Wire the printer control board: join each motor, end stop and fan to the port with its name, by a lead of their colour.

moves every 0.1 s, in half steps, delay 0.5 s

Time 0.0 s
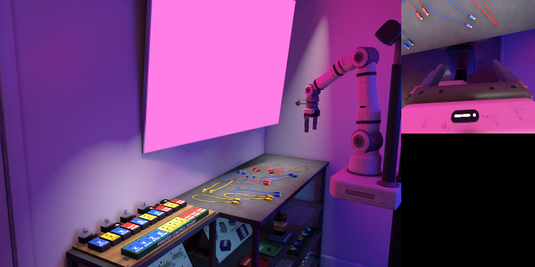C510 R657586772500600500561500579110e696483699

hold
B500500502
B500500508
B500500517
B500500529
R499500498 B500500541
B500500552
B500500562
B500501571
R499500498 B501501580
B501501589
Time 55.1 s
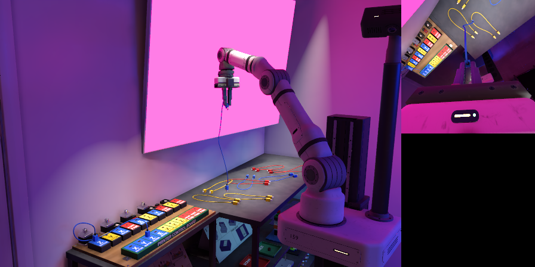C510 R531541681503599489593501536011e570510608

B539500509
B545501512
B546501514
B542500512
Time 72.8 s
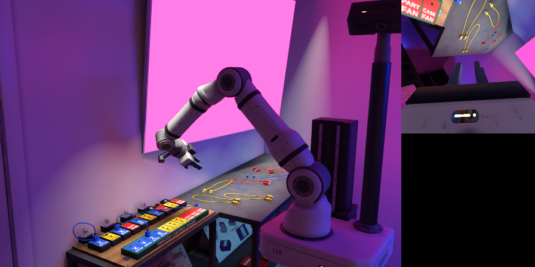C510 R498601634556558559469449580028e526508560

R480570539485474478500
R478572540485472478500
R478574540487472477500
R479580537488472479500
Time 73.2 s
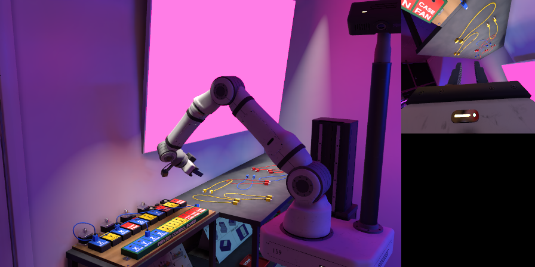C510 R497613643555555563446465577028e521517566

R480586536489476483500
R487576523493484491500
R495558509496492495500
R498530501
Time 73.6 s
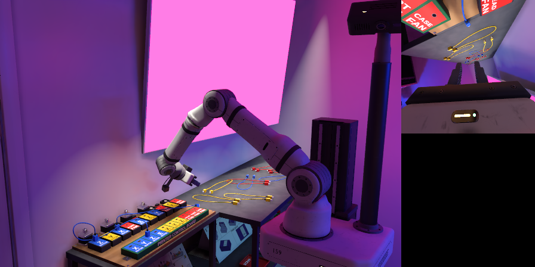C510 R493628652551554567428484567028e515528574

hold
R500500500
hold
R500500500
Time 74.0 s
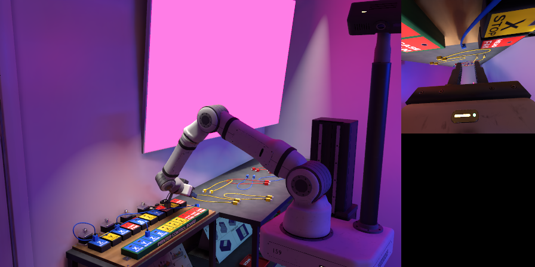C510 R490645659546553571416499555028e510543580

R505498503494500505500
R512498508486500508500
R517500512482500512500
R517502512480498513500
R517504512477498513500
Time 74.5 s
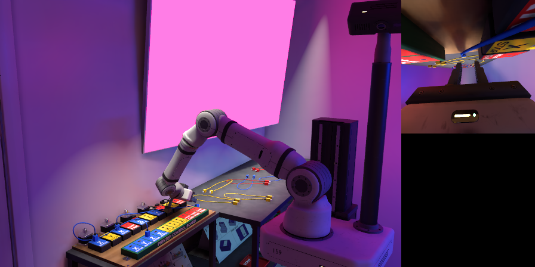C510 R489649659546553571416500554028e509546581

R518504513477500513500
R515518509483500511500
R509530505492500506500
R504532502497500502500
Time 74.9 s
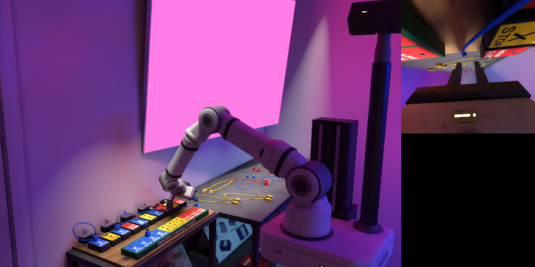C510 R492649661542561567416500554028e512542582

R501524502
R500512500
hold
hold
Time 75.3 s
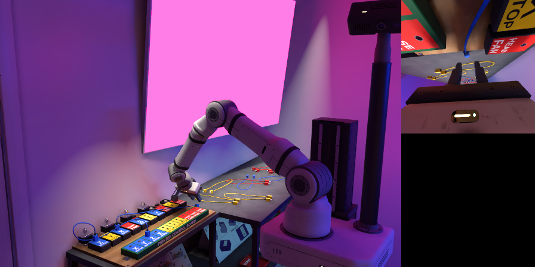C510 R495651663536574557415500553028e518538586

hold
R500500500500500500472
hold
hold
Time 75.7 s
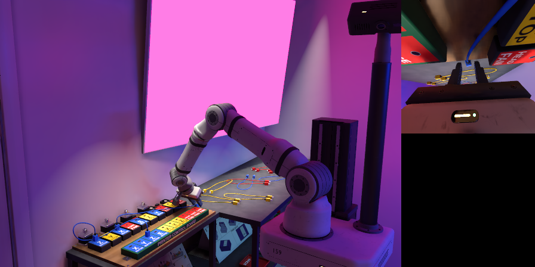C510 R496656663535575556415500553028e518541588

hold
hold
hold
hold
hold
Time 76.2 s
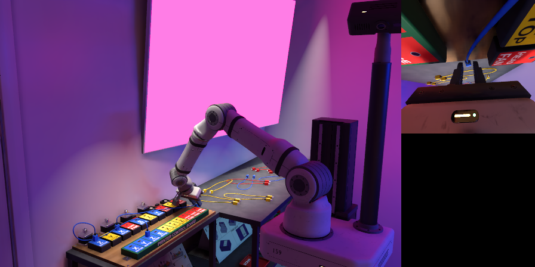C510 R496656663535575556415500553017e518541588

R491476492
R485450481
R484426464495502504500
R494416451491506505500
R503416439483508508500
R509422428480510511500
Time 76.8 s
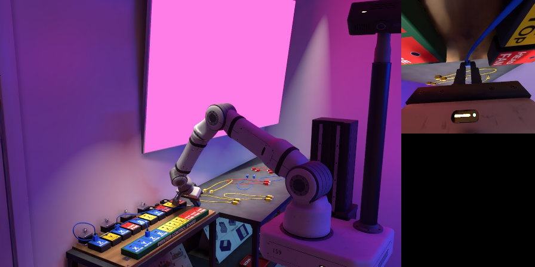C510 R496656663535575556415500553011e518541588

R509428421478510515500
R505434417477508516500
R497442410474506518500
R488450405474504518500
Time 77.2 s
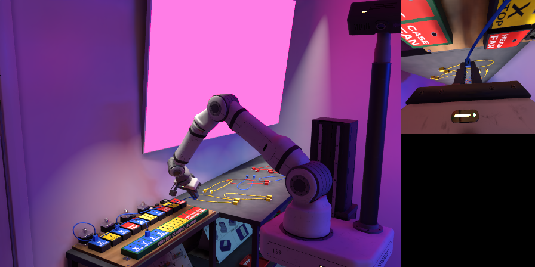C510 R493642657534577553416499555011e520529581

R479458399474502518500
R470468396471500518500
R465478395471498518500
R459486394471496518500
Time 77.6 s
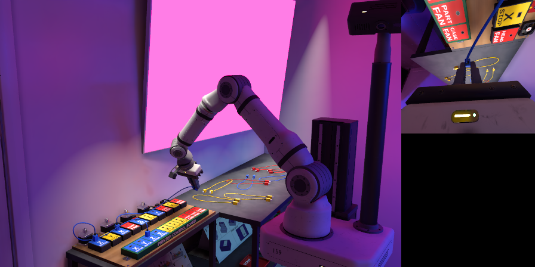C510 R494627640529587539420499560011e529513571

R455494395472494517500
R450498396472492517500
R449502398471492515500
R449502398474492516500
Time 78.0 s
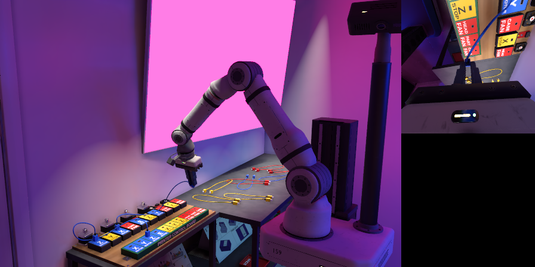C510 R489617616515597519421500561011e538501559

R446502397474494516500
R444504398472494517500
R440510402472494517500
R435514409472494517500
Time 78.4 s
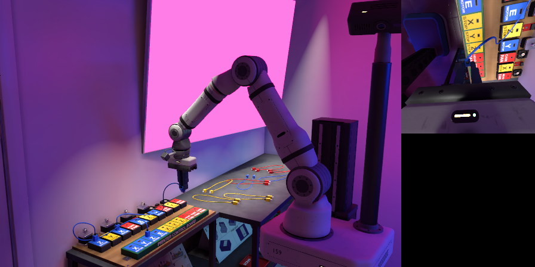C510 R481615597503600502418501557011e539498554

R427520418472496517500
R420530428474500516500
R413544449477502516500
R416558465480504516500
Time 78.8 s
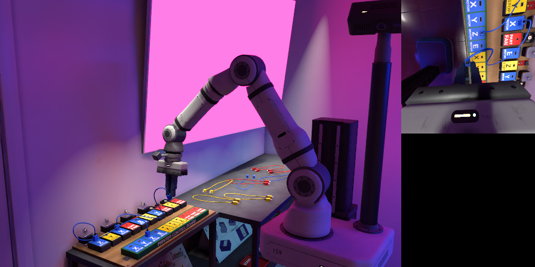C510 R469616575492598484415502553011e536498550

R435576480484504512500
R457586488489504509500
R478578495
R492560499
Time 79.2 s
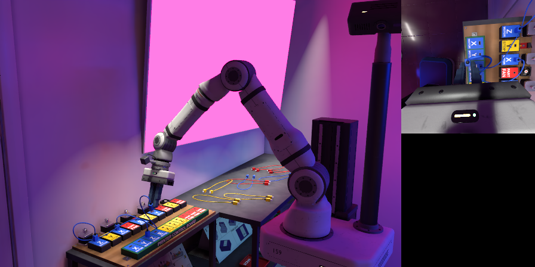C510 R454620558482592465414502550011e528503549

R500532500
hold
hold
R500500500
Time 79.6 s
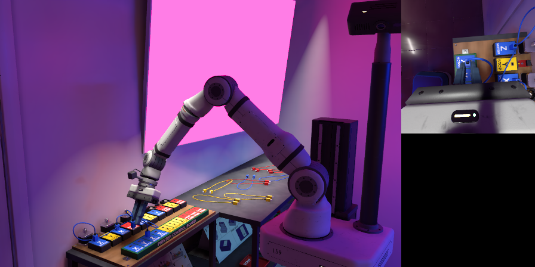C510 R440635552473585455415501552011e514516553

R500502500
R498512497498500501500
R497522493495500504500
R495522494
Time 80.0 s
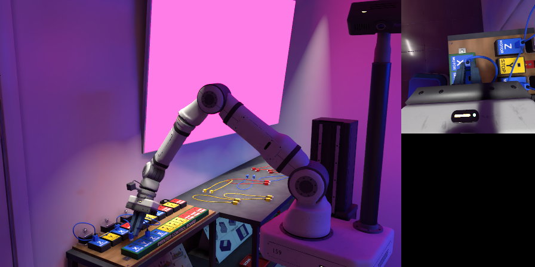C510 R439643552472585455415500553011e510521555

R498514497
R500510500
R500512500
R500516500
R500518500
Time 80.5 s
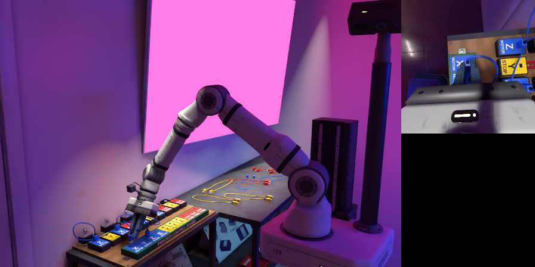C510 R439646551471584453415500553011e508524555

R500522500
R500526500
R500530500
R500528500
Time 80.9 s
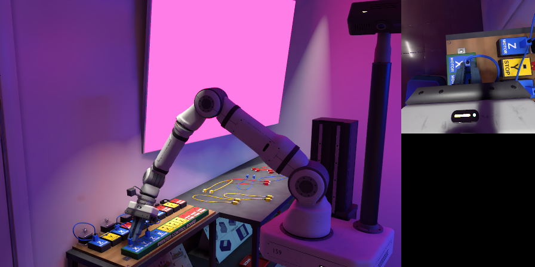C510 R438648551471584453415500553011e508525556

hold
hold
R500512500
R500500500
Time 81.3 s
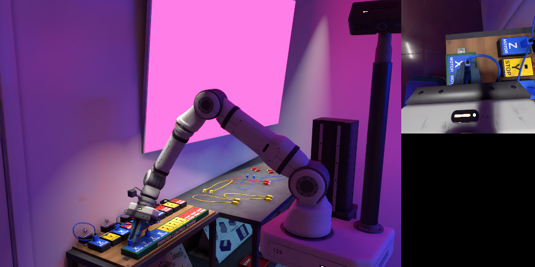C510 R438649551470582452415500552011e507526557

R500498500
hold
hold
R501496502500500500514
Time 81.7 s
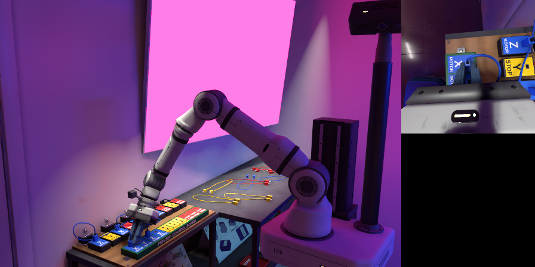C510 R438650551470583452415500552011e507527557

hold
hold
hold
hold
hold
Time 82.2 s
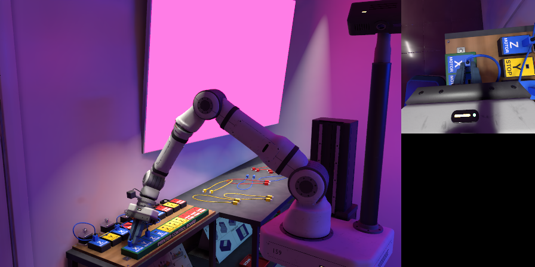C510 R438650551471584453415500553011e507526556

hold
hold
R507478509
R516452523
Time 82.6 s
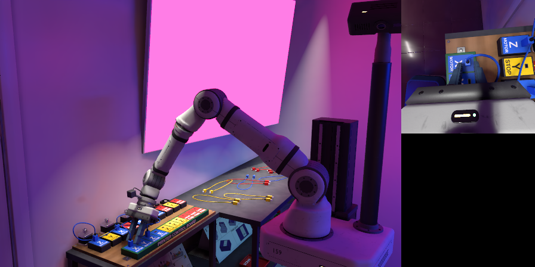C510 R439649551471584453415500553025e507526556

R526430536500502497500
R532428541501504494500
R534442539503506490500
R537460537502510486500
R549468545502514480500
R565468558504518473500
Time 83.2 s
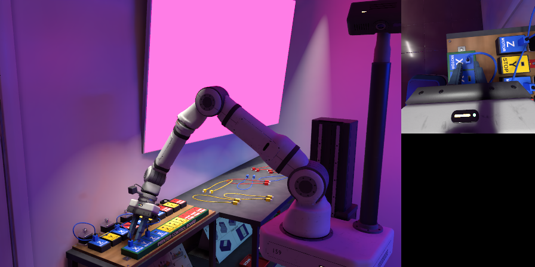C510 R440644553471584453415500553025e510522556

R576468567505520471500
R582474570503520469500
R581482573503522469500
R583488575505522468500
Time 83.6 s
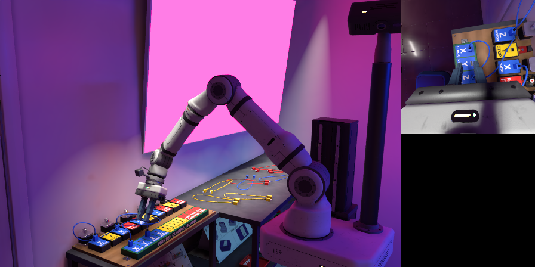C510 R447632562474586456418505557025e519513557

R586492575505520468500
R586496575505520471500
R583500575505522471500
R583500575505522468500
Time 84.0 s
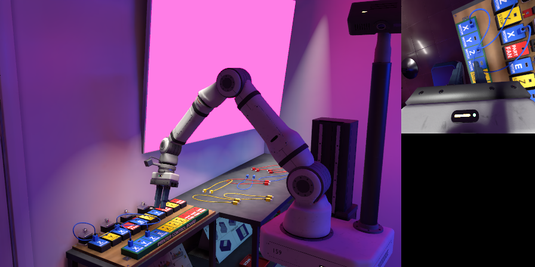C510 R463625575486591461429519568025e528508560

R583502575505522468500
R584502573506520469500
R581500573508520471500
R579500570509520470500
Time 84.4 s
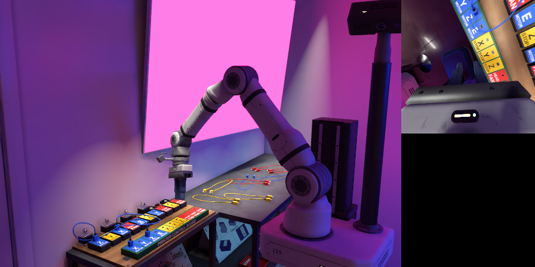C510 R481623591501594465447530579025e534506566

R579502570509520470500
R578502568509520470500
R578500568511520468500
R574500567511520468500
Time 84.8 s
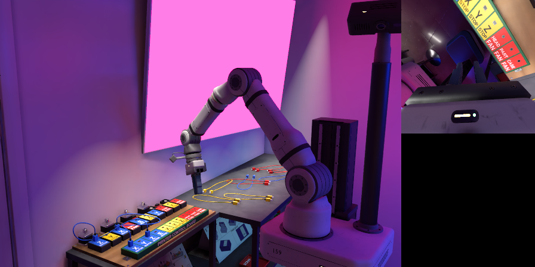C510 R499623607516593467468537587025e538508573

R574500567512520470500
R574500564515520470500
R573500562515518470500
R569500560513518472500
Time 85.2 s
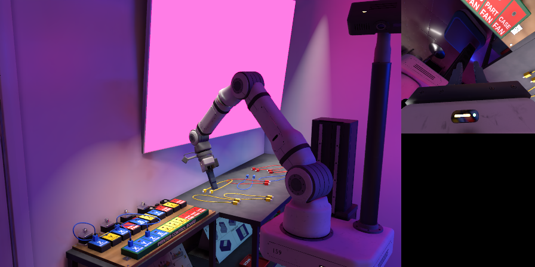C510 R517623622531590468490536593025e541512581

R554500549511514478500
R537500534509510483500
R519498518
hold
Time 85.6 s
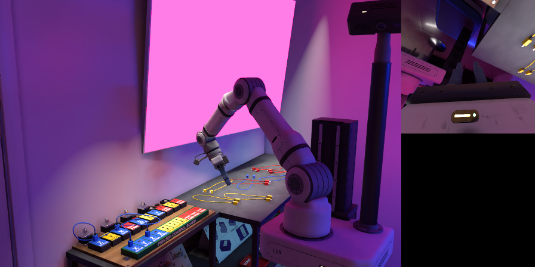C510 R533623636546584470512527595025e544518589

hold
hold
hold
hold
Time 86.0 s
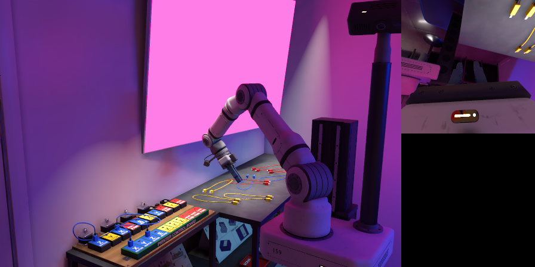C510 R545623647556577471527516595025e546523596

R499500498
hold
hold
hold
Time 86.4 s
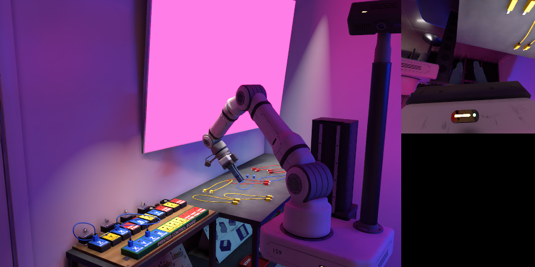C510 R546623647557577471527515595025e546524596

B497500502
B490500506
B480500512
B471499521
B464499527
B460498531
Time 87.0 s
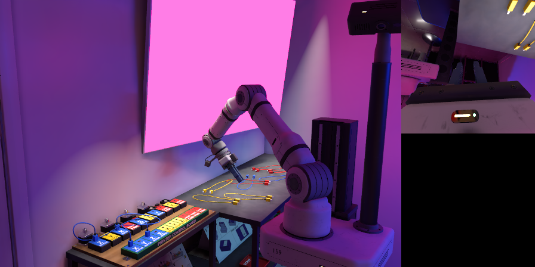C510 R546623647557577471527515595025e546524596

R500500500 B460498531
B463497529
B470496524
B479495514
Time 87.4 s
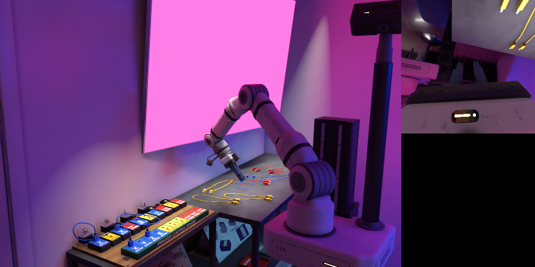C510 R549623653558577472525515595025e550524601

B490494500
hold
hold
hold
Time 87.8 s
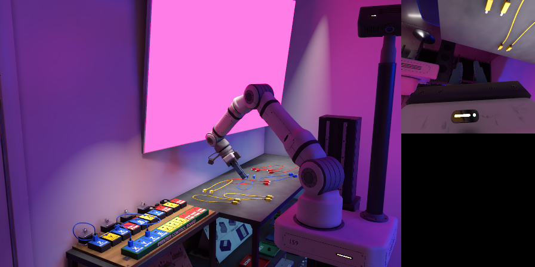C510 R551623662560577477518515597025e556524610

hold
hold
hold
hold
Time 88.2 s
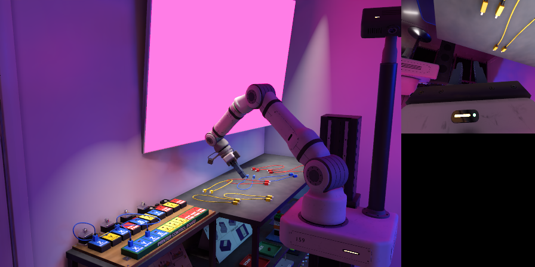C510 R551623664560577479515516598025e558524613

R500524500502506493500 B500500500
R501552502504512486500
R502576503505516481500
R504584502508518478500
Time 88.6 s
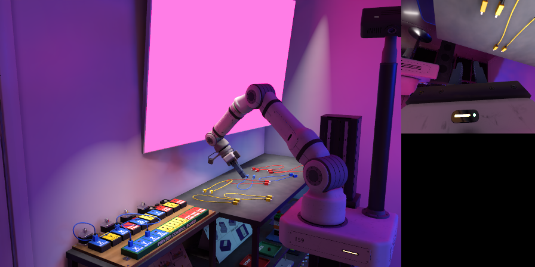C510 R551623664560577478515515598025e558524613

R503576500508516481500
R495558504509512485500
R480544513506508488500
R463538524504506489500
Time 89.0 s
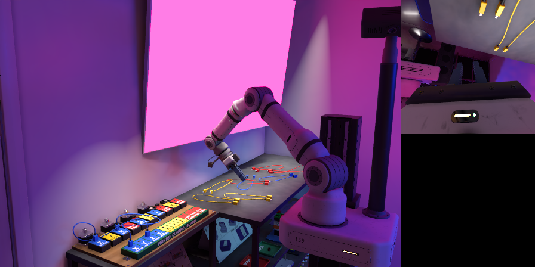C510 R551628664563574477520513597025e556528616

R456526528
R457510527
R457502527
R457506527501500502500
